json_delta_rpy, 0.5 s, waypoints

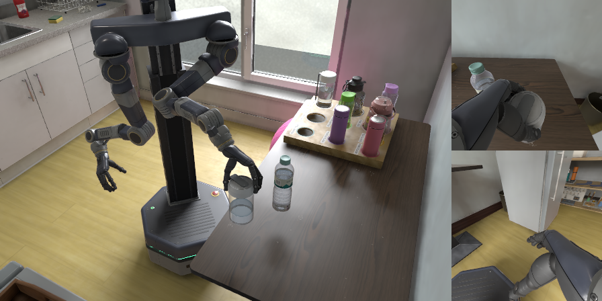R 62 -302 607, 27 54 -80, 89 -45 0, 96, tips 15 -12 123, 21 106 124, 4 106 125, -13 107 122, -28 104 102. L 621 104 918, 53 -25 -81, -43 -90 0, 77, tips 15 -4 125, 20 -96 126, 4 -97 125, -12 -92 121, -27 -94 108. Base. Camera 1432 -163 1692, -78 22 -59, 29 96 -3

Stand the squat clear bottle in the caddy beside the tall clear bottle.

{"right": {"position": {"x": -0.2, "y": 0.1, "z": 0.0}, "rotation": {"roll": -0.1, "pitch": 0.0, "yaw": 0.0}}, "left": {"position": {"x": -102.3, "y": 69.3, "z": 15.9}, "rotation": {"roll": -0.1, "pitch": -0.1, "yaw": 15.6}, "grip": 0.65, "thumb": {"thumb_x": -1.0, "thumb_y": -21.0, "thumb_z": -1.0}, "index": {"index_x": 0.7, "index_y": 7.8, "index_z": 1.3}, "middle": {"middle_x": 1.0, "middle_y": 9.0, "middle_z": 0.0}, "ring": {"ring_x": 0.1, "ring_y": 3.5, "ring_z": 0.3}, "little": {"little_x": 0.1, "little_y": 0.0, "little_z": 0.0}}, "base": {"forward": -0.1, "left": 0.0, "turn_left": 0.0}}
